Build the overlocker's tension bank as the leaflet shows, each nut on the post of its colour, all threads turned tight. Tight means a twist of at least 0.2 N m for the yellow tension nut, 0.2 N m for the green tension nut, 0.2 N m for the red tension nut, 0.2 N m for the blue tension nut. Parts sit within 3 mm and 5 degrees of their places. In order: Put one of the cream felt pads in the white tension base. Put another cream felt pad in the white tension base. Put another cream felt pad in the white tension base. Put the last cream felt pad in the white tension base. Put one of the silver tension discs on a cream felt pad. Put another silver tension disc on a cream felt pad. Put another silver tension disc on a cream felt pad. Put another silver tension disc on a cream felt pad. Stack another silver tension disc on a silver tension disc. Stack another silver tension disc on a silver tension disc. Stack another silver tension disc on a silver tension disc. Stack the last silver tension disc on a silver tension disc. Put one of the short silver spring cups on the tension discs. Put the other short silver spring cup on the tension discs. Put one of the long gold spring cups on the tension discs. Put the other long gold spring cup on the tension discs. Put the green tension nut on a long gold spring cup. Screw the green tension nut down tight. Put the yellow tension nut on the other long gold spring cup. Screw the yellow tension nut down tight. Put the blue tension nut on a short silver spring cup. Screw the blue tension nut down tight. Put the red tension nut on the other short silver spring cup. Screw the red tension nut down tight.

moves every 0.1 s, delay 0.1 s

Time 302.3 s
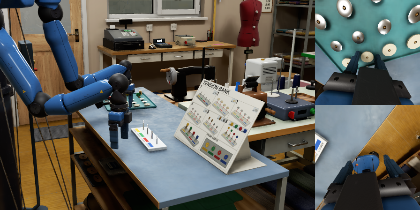C518 R466647583500600500474500403094e390612591 L454667767500600500597500476047e394619716

hold
hold
hold
L499498500
L499495500
L500489500
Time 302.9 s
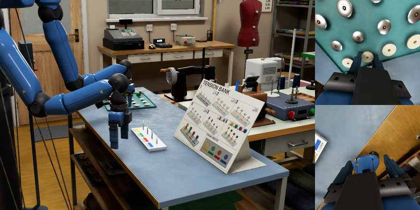C518 R466647583500600500474500403094e390612591 L454666767500600500597500476035e394619716

L501484497
L505481486
L508482473
L512486460500502500500
L516492451500504499500
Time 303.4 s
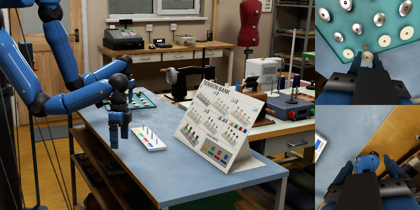C518 R466647583500600500474500403094e390612591 L456658761500600501597500476035e394620714

L518495446500505499500
L519496444500507499500
L519497444499508498500
L519497443499509498500
L519497443499510499500
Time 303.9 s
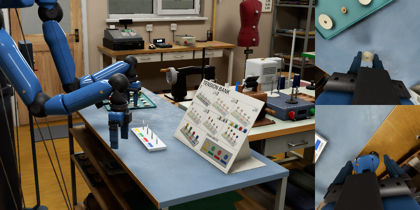C518 R466647583500600500474500403094e390612591 L466655732502600502594498466035e393621706

L519496443499510499500
L519494443499509498500
L519492443499509498500
L520491443499510499500
L519491443499510499500
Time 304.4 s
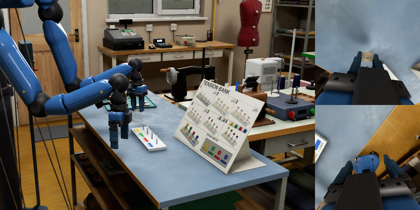C518 R466647583500600500474500403094e390612591 L477652701505600501586496450035e399620700

L519493443499510501500
L519496442499509502500
L519499442500509503500
L518500443500509503500
L518499443500509502500
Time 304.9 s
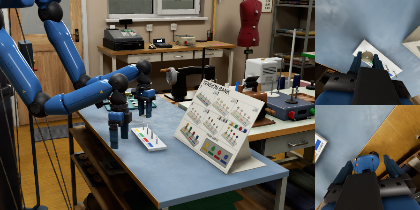C518 R466647583500600500474500403094e390612591 L488649669502600500576498435035e413614689

L519499443500508501500
L519500445500506500500
L517500448499504500500
L515502454
L513505463499501499500
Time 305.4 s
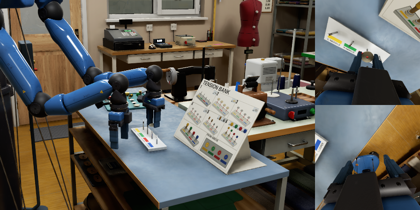C518 R466647583500600500474500403094e390612591 L498650639499600501567501426035e427602674

L509509475
L505510486
L502507495
L501503499
hold
